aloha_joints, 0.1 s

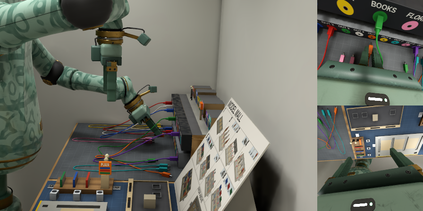R joints 114 49 -98 133 -108 104 -131, 325 -177 299, 0 0 -100, 0 -100 0, 110. L joints 31 45 -46 101 44 -64 55, 539 262 58, 64 -10 -76, -16 -99 0, 11. Torso joints 415. Base. Camera 222 -1349 539, 19 96 -23, 98 -18 3
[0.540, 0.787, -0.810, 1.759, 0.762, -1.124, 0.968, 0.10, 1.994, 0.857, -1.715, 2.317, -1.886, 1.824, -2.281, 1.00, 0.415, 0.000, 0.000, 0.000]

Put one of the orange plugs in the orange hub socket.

[0.542, 0.782, -0.811, 1.753, 0.762, -1.123, 0.965, 0.00, 1.994, 0.857, -1.715, 2.317, -1.887, 1.823, -2.281, 1.00, 0.415, 0.000, 0.000, 0.000]
